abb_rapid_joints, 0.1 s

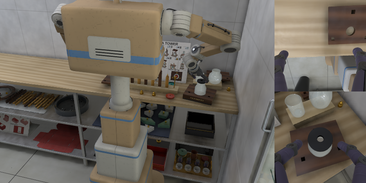R joints 55 58 -97 111 -32 -69 -126, 405 -405 142, 58 -33 -74, -50 -87 -1, 71, tips 0 -44 146, 0 43 147. L joints 25 5 -2 90 12 -116 79, 428 310 182, 0 0 -100, 0 -100 0, 126, tips 0 75 146, 0 -74 147. Torso joints 646. Base. Camera -1038 -368 838, 84 22 -49, 26 -97 0
T_ROB_R: MoveAbsJ [54.7,58.0,-96.9,111.1,-32.1,-68.8,-126.3], vmax, fine, tool0;
T_ROB_R: g_MoveTo 71.1;
T_ROB_R: Set_thumb [0.0,-44.2,145.9];
T_ROB_R: Set_index [0.0,43.4,146.5];
T_ROB_L: MoveAbsJ [25.5,4.8,-2.1,90.0,12.4,-115.6,78.6], vmax, fine, tool0;
T_ROB_L: g_MoveTo 126.1;
T_ROB_L: Set_thumb [0.0,74.6,146.0];
T_ROB_L: Set_index [0.0,-74.1,146.5];
Set_torso [646.2];
Set_base [0.0,0.0,0.0];

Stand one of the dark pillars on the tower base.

T_ROB_R: MoveAbsJ [48.7,57.9,-84.2,116.5,-51.6,-72.8,-114.5], vmax, fine, tool0;
T_ROB_R: Set_index [0.0,44.3,146.5];
T_ROB_L: MoveAbsJ [25.5,4.8,-2.1,89.9,12.4,-115.5,78.6], vmax, fine, tool0;
Set_base [0.1,0.1,0.0];
